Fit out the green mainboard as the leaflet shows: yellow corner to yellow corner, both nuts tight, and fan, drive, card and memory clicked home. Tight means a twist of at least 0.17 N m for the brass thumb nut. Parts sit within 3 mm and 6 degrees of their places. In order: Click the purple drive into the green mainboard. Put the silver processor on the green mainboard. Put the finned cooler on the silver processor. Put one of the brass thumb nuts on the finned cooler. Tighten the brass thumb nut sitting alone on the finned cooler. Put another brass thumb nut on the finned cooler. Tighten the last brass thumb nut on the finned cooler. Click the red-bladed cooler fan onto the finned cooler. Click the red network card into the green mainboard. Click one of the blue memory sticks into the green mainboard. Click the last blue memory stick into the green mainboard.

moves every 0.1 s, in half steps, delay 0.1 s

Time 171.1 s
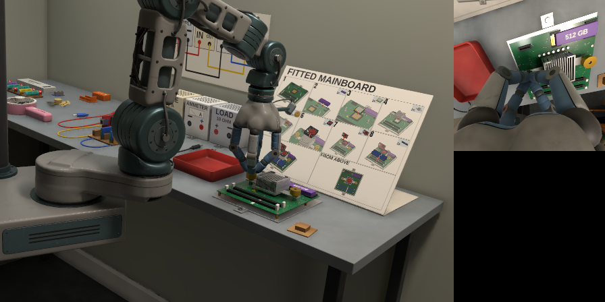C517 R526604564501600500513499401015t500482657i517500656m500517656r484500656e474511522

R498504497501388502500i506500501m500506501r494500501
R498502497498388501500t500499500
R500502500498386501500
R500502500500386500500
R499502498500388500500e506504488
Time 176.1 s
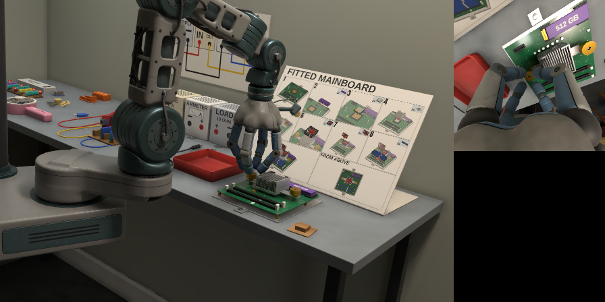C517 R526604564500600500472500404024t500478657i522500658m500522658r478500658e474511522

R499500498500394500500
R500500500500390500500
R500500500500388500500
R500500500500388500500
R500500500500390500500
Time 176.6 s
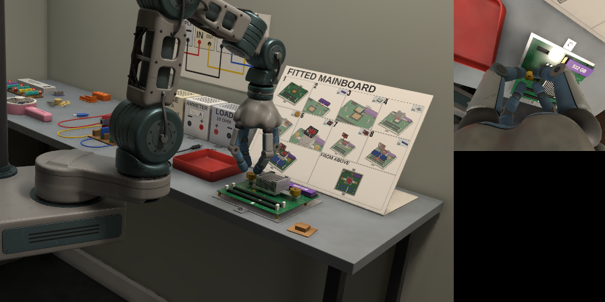C517 R526604564500600500566500425024t500478657i522500658m500522658r478500658e475511520

R500502500500390500500
R500502500500390500500
R500500500500388500500
R500498500500388500500
R500500500500390500500
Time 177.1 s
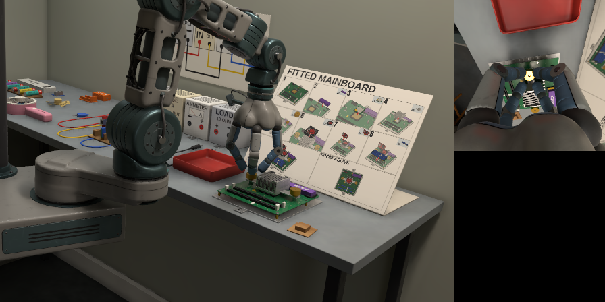C517 R526604564500600501599500516024t500478657i522500658m500522658r478500658e475511519

R500500500500390500500e507504492
R500500500500388500500
R500500500500390500500
R501500502500390500500
R500500500499388498500
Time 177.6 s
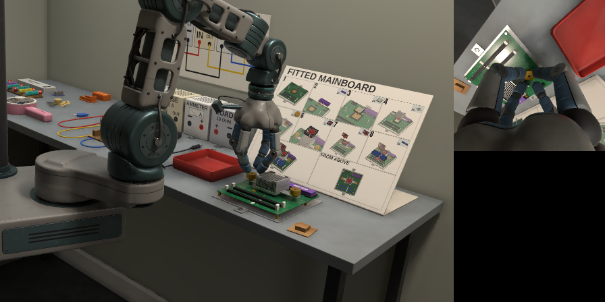C517 R526604564500600501539500592024t500478657i522500658m500522658r478500658e476512518

R499502498499396498500
R500512500500434500500
R501522502
R500518500
hold
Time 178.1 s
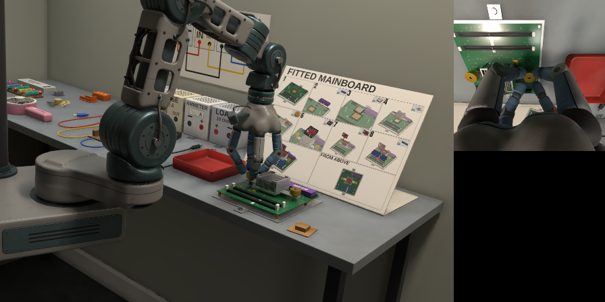C517 R526608564500600500490500600024t500478657i522500658m500522658r478500658e477512519

hold
R500500500500500500500
Rt500505500i494500500m500494500r506500500
hold
Rt500505500i494500500m500494500r506500500
Rt500506497i490500495m500490495r510500495
Rt500518489i472500482m500471482r529500482
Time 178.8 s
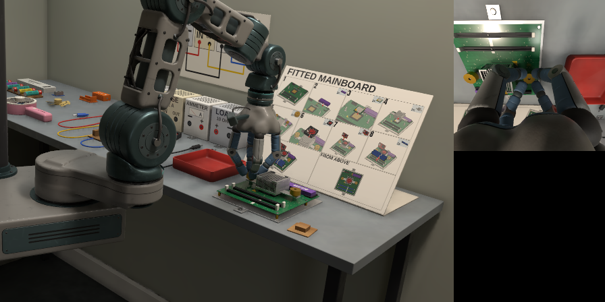C517 R525607564500600500490500600018t500481658i518500658m500518658r481500658e477512519

Rt500529480i458500466m500457466r543500466
Rt500524484i463500472m500462471r538500471
R502508499m500468475r533500475
R500510500500508500500t500521486i467500474m500467474r533500474
R500510500500544500500t500522486i466500473m500466473r534500473
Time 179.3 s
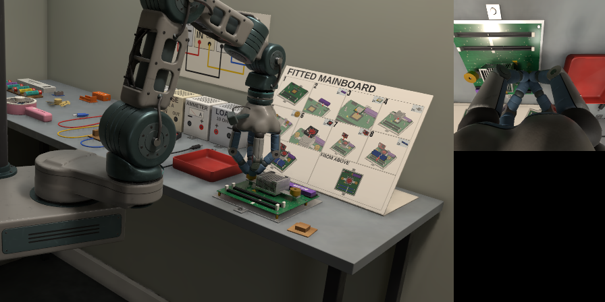C517 R526607564500600501492499600006t500487655i512500655m500512655r487500655e477512519

R500510500498584501500t500523485i465500472m500465472r535500472
R500510500498606501500i464500471m500465471r536500471
R499510498500604500500t500524484i463500470m500464470r537500470
R499510498500566500500t500524483i463500469m500463469r537500469
R499510498498526501500t500525483i462500468m500462468r538500468
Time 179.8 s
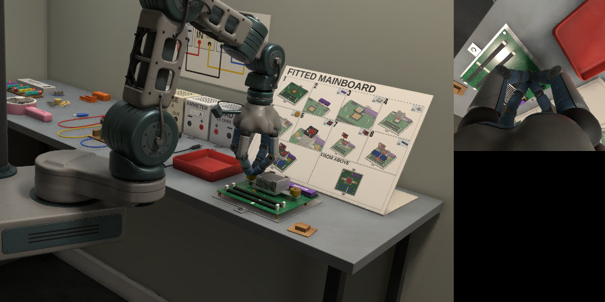C517 R526607564501600501563499578006t500487655i512500655m500512655r487500655e477512520

Rt500526482i461500467m500462467r539500467
Ri461500466m500461466r539500466
R499510498500508500500
R499510498500546500500e506504498
R499510498498588501500
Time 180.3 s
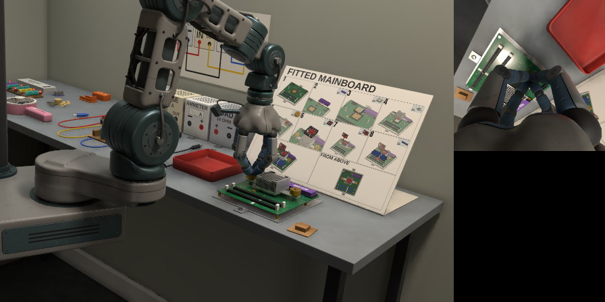C517 R526607564501600501574499567006t500487655i512500655m500511655r487500655e477512519

R499510498500610503500
R499510498501606502500
R497510500500568500500
R498510501498528501500
hold
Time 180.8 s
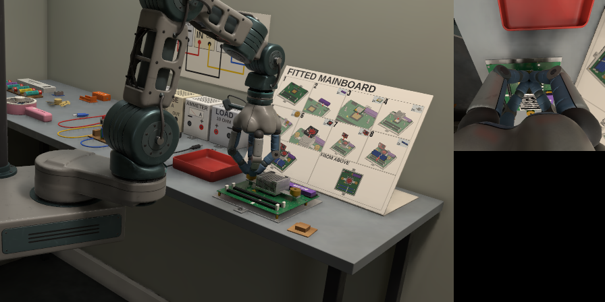C517 R526607564501600500600499504006t500487655i512500655m500511655r487500655e477512520

hold
R498510501500546500500
R498510501500592500500
R498510501500612500500
R498510501501606502500
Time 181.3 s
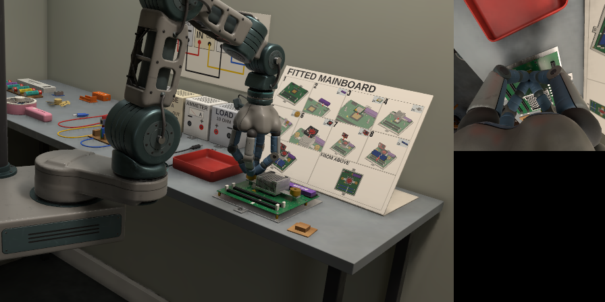C517 R526607563501600500588499453006t500487655i512500655m500511655r488500655e476511521

R498510501501568502500
R498510501500526500500
hold
hold
R498510501501546502500
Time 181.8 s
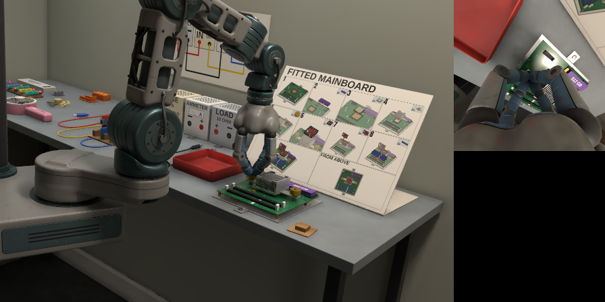C517 R526607563501600500570499429006t500487655i512500655m500511655r488500655e476511521

R498510501501592502500e505502504
R498510501500612500500e504502505
R500510503500606500500
R500510503500570500500
hold
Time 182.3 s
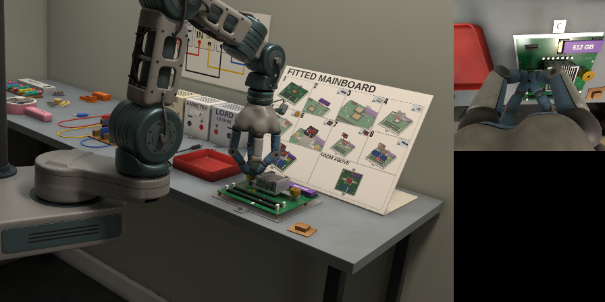C517 R526607563500600499496499400006t500487655i512500655m500511655r488500655e476511522

hold
hold
R500506503t500523484i464500470m500464470r536500470
R500500503t500512493i479500486m500480486r521500486
R500496503t500498501i501500499m500501499r500500499
R500492503t500492503i509500502m500510502r491500502
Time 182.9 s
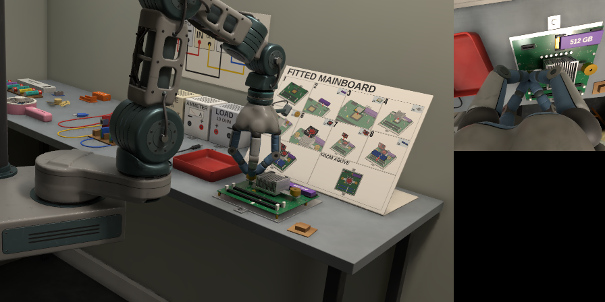C517 R526607563500600499495499400006t500487655i512500655m500512655r487500655e475511522

R500486503t500491503i511500503m500512503r489500503
R500484500500494500500i509500503m500509503r491500503
R502490499500456500500
R500496500500414500500t500499500i501500500r499500500
R500500500500392500500t500501500
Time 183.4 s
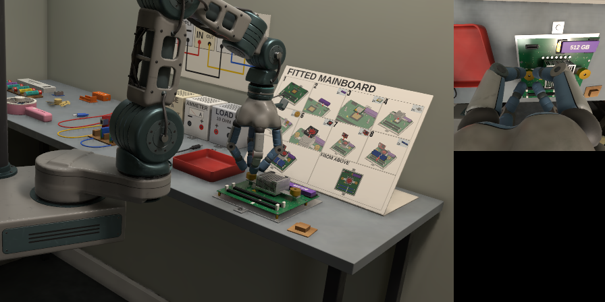C517 R526604564501600500527500404025t500478658i522500658m500522658r478500658e475511521

R500502500500388500500t500501500
R500502500500388500500
R500500500500386500500
R500500500498386501500
R500500500498388501500
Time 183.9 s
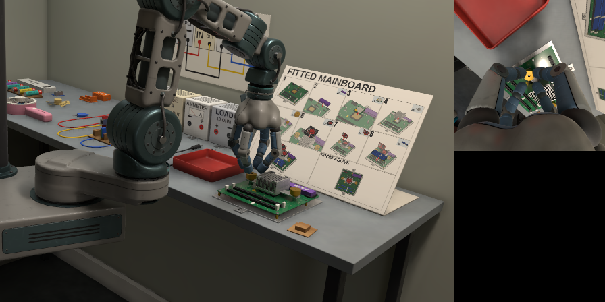C517 R526604564501600500596499473024t500479658i522500657m500522658r478500657e475511520

R500500500500388500500
R500500500500388500500
R500500500500388500500
R500500500500388500500
R500500500500388500500
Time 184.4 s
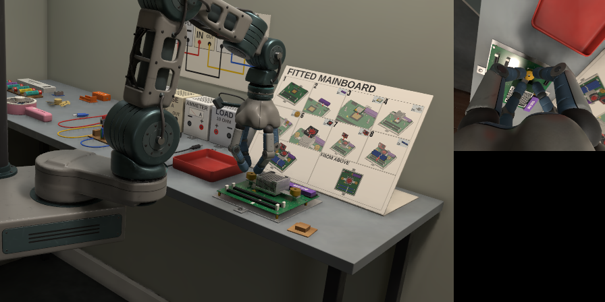C517 R526604564500600500573499568024t500479658i522500657m500522658r478500657e476511519

R500500500500388500500
R500500500500388500500
R500502500500394500500e505506494
R500512500500432500500
R499522498
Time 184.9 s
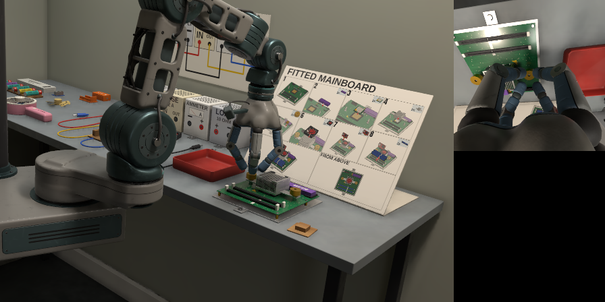C517 R526605563500600501492499600024t500479658i522500657m500522658r478500657e477512518

R500518500
R500508500
hold
R500500500500500500500
Rt500505500i496500500m500494500r505500500
hold
Rt500505500i496500500
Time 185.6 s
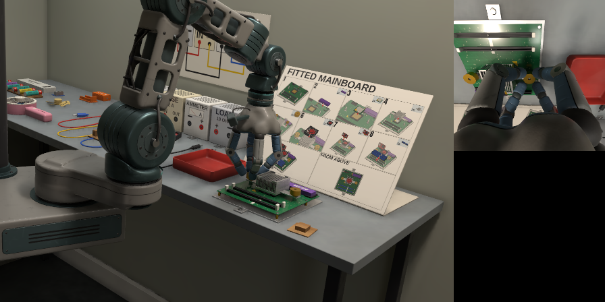C517 R526608563500600500490499600021t500480658i521500657m500520658r480500657e478513519

Rt500506497i492500496m500490495r508500496
Rt500519489i474500484m500472482r527500484
Rt500528481i461500471m500459468r539500470
Rt500523486i470500480m500466476r531500479
R500506500t500517489m500472480
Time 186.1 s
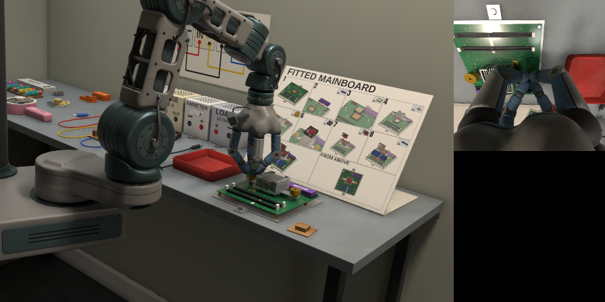C517 R526607563500600501490499600006t500487655i513500654m500513655r487500654e477513518

R500508500500508500500t500518488i473500480m500471479r527500480
R500510500500544500500i472500480m500470478r528500479
R500510500498584501500t500519487i471500479m500469477r529500478
R500510500498606501500t500520487i470500478m500468476r530500477
R500510500498604501500t500521486i469500477m500468475r531500476
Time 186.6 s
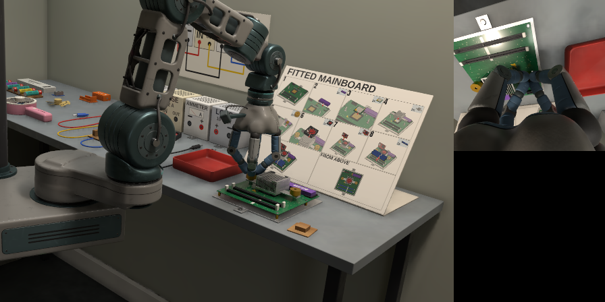C517 R526607563500600501530499595006t500487655i513500654m500513655r487500654e477512519

R500510500500566500500i468500476m500467474r532500475
R500510500500526500500
Rt500522485i467500474m500465472r533500473
Rt500523484i466500473m500464471r534500472
R500510500498500501500t500524483i465500472m500464470r535500471
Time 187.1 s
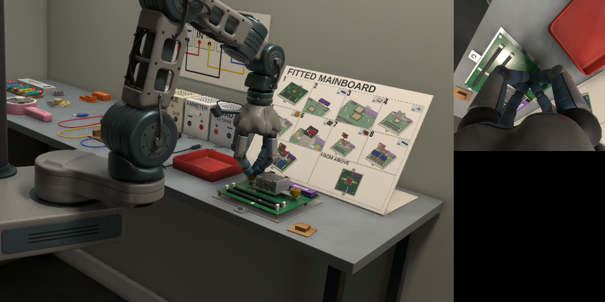C517 R526607563501600501565499576006t500487655i513500654m500513655r487500654e477512519

Ri464500471m500463469r536500470
Rt500525482i464500470m500462468r536500469
R500510500498520501500i463500469m500461467r537500468
R500510500498564501500
R500510500500600500500
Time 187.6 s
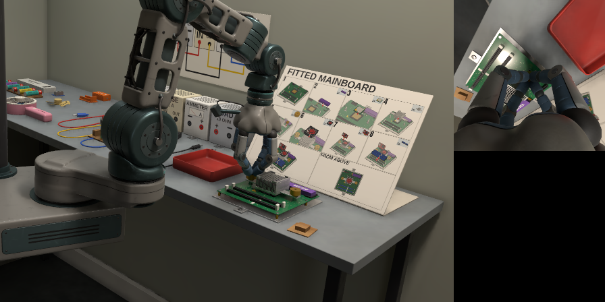C517 R526607563500600500573499569006t500487655i513500654m500513655r487500654e477512519

R500510500500614500500
R500510500500594503500e507502502
R500508500500550503500
R500508500500516500500
hold
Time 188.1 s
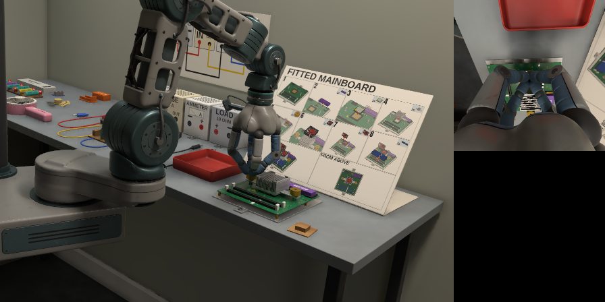C517 R526607563501600500600499504006t500487655i513500654m500513655r487500654e477512519

hold
R501508502500546503500
R501508502500592503500
R500508500500612500500
R500508500500606500500
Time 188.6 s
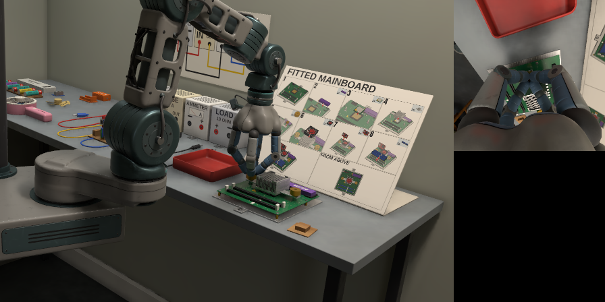C517 R526607563500600500593500463006t500487655i513500654m500513655r487500654e476511520

R500508500501570502500
hold
R500508500500506500500
hold
hold
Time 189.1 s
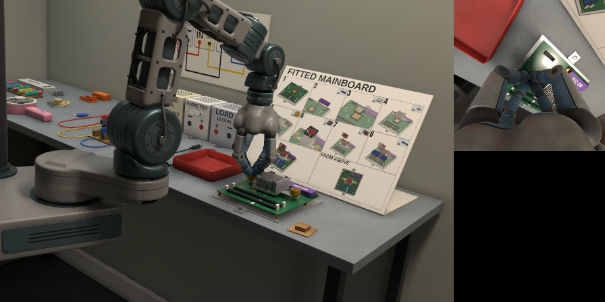C517 R526607563501600500570499429006t500487655i513500654m500513655r487500654e476511521

R500508500501546502500
R500508500501592502500
R501508502501612502500e504500505
R500508500500608500500e504500505
R500508500500570500500
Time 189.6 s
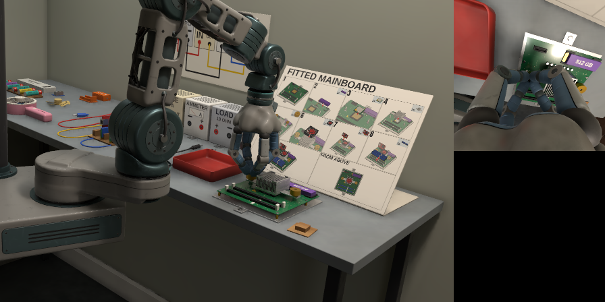C517 R526607563500600500507500400006t500487655i513500654m500513655r487500654e476511522

hold
hold
hold
R500504500t500523484i466500473m500464471r534500472
R500498500t500511493i480500487m500480486r520500487
R500494500t500497501i501500500m500501499r499500500
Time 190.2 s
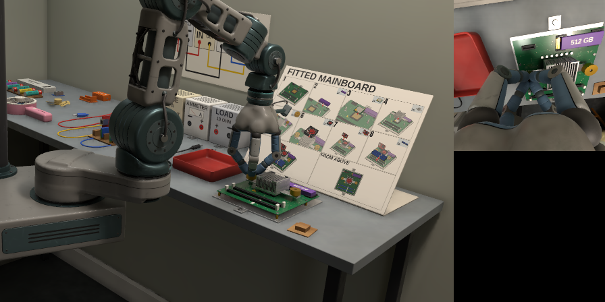C517 R526607563500600499496499400006t500487655i513500654m500513655r487500654e476511522

R500490500t500491503i508500503m500509503r491500503
R500484500t500490503i510500504m500510503r490500503
R500484500500494500500
R501492502500456500500t500498500i504500501m500504501r496500501
R500498500500414500500i501500500
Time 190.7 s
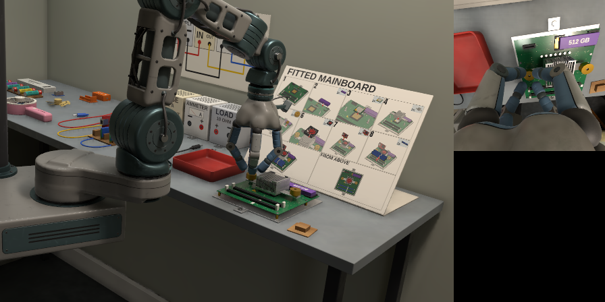C517 R526604564500600500508500400025t500478657i522500658m500522657r478500657e475511521

R500500500500392500500t500501500
R500500500500388500500
R500500500500388500500
R500500500500388500500
R500500500500388500500
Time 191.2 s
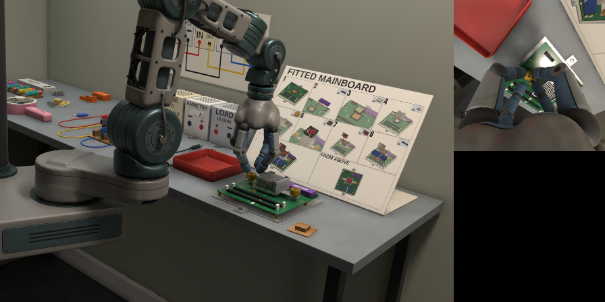C517 R526604564501600500589499454024t500479657i522500657m500522657r478500657e475511520

R500500500500386500500
R500500500500386500500
R500500500498388501500
R500500500498388501500
R500500500500388500500
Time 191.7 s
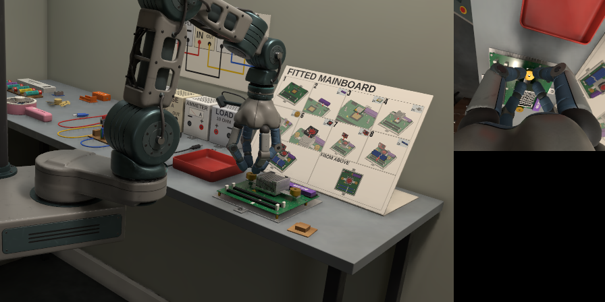C517 R526604564500600500585500552024t500479657i522500657m500522657r478500657e476511519

R500500500500388500500
R500500500500388500500
R500500500500388500500
R500502500500396500500e504506492
R500514500500434500500
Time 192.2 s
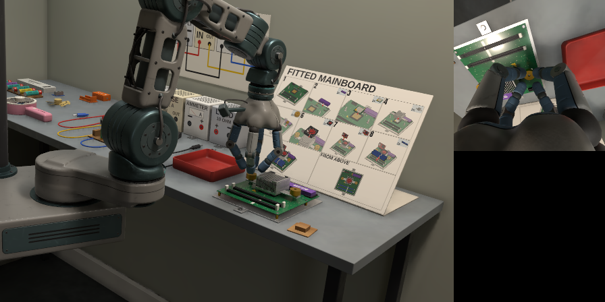C517 R526605564500600500502500600024t500479657i522500657m500522657r478500657e477512518

R499522498500474500500
R500518500
hold
hold
hold
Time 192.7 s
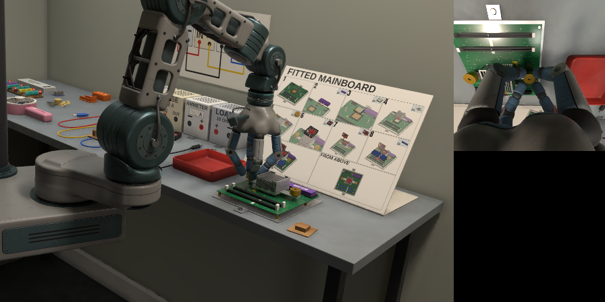C517 R526608563500600500490500600024t500479657i522500657m500522657r478500657e478513518

Rt500505500i495500500m500495500r504500500
hold
Rt500505500i495500500r505500500
Rt500506497i492500496m500492496r508500496
hold
R501504502
R501506502500506500500
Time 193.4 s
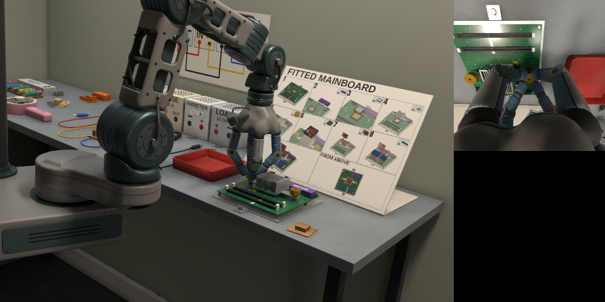C517 R526608563500600500490500600017t500482657i518500657m500518657r482500656e478513518

R500506500500544500500r505500498
R500506500500584500500
R500506500500606500500
R500506500500604500500
R500506500500568500500
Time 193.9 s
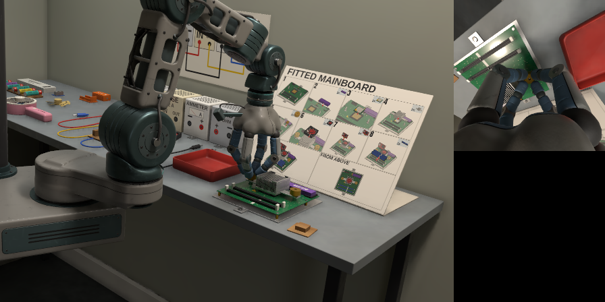C517 R526608563500600500555499584016t500482657i517500656m500517656r483500656e477512519

hold
hold
Ri496500498m500496498
R500506500500510500500
R500506500500548500500
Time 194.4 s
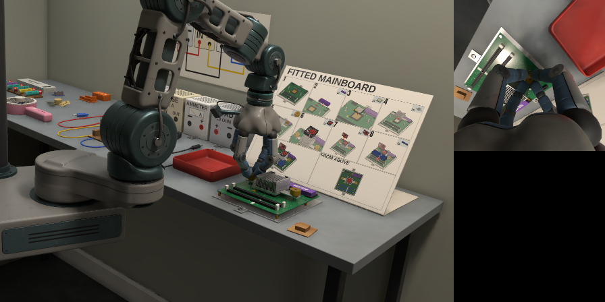C517 R526608563501600500566499575015t500483657i517500656m500517656r483500656e477512519

R500506500501588502500
R500506500501610502500
R501506502498608501500
R500508500498570501500
R500508500500528500500i496500499m500497499r504500498
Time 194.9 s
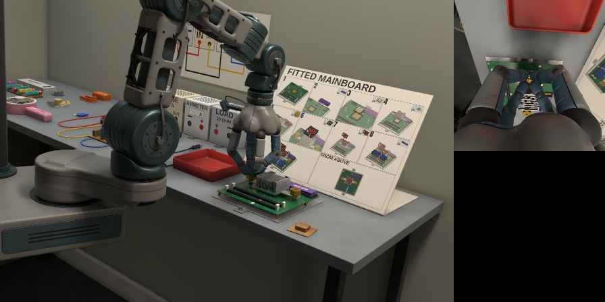C517 R526607563500600500600500507009t500485655i514500654m500513654r486500655e477512520

Rt500503499i496500499m500496499r504500498
Ri494500498m500495498r505500498
R501508502500508500500t500504498i494500497m500493497r505500497
R501510502500546500500t500504498i492500496m500492496r507500497
R501510502498588501500e506502501
